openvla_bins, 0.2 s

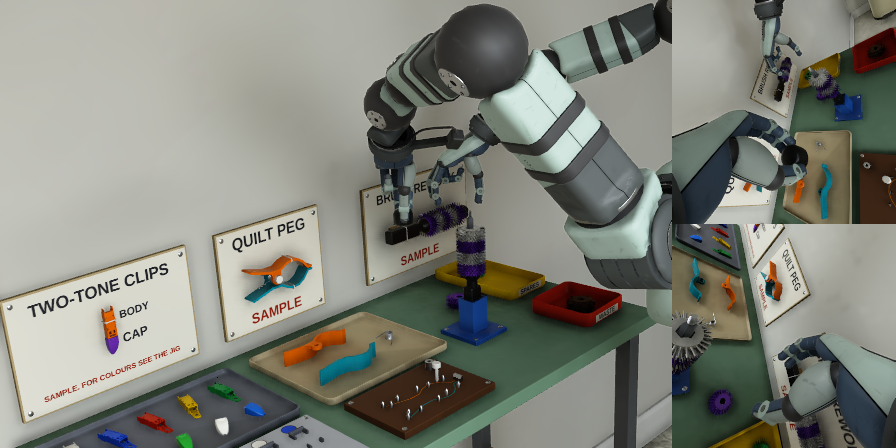R 215 -46 1556, 7 95 29, -99 2 17, 58, tips 12 4 105, 20 74 105, 5 74 105, -8 34 55. L 100 -19 1292, 7 95 30, -3 30 -95, 22, tips 12 -22 105, 20 -56 105, 5 -57 105, -8 -36 47. Base. Camera 641, -8 -95 -29

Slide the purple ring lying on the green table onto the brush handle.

131 162 143 128 128 128 183 128 128 128 128 128 128 128 128 128 128 128 128 128 128 128 128 128 128 23 128 128 128 128 128 128 128 128 128 128 128 128 128 128 128
